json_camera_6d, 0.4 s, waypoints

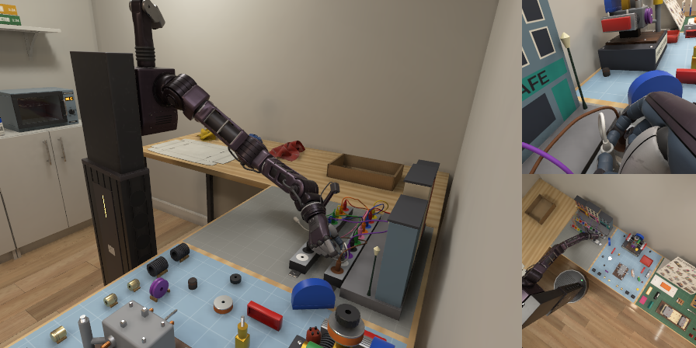R 201 197 764, 67 74 -8, -43 30 -85, 1, tips 15 30 90, 16 50 92, 5 38 52, -8 37 47, -19 36 43. Base. Camera 490, 3 -94 -35
{"arm": {"position": [0.201, 0.197, 0.764], "rotation": [0.609, -0.603, -0.515, -0.426, 0.299, -0.854], "gripper": 0.001, "thumb": [0.015, 0.030, 0.090], "index": [0.016, 0.050, 0.092], "middle": [0.005, 0.038, 0.052], "ring": [-0.008, 0.037, 0.047], "little": [-0.019, 0.036, 0.043]}, "base": [0.000, 0.000, 0.000]}

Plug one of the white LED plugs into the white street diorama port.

{"arm": {"position": [0.202, 0.200, 0.765], "rotation": [0.606, -0.604, -0.517, -0.430, 0.299, -0.852], "gripper": 0.000, "thumb": [0.017, 0.047, 0.080], "index": [0.018, 0.035, 0.082], "middle": [0.005, 0.038, 0.052], "ring": [-0.009, 0.037, 0.047], "little": [-0.018, 0.035, 0.043]}, "base": [0.000, 0.000, 0.000]}
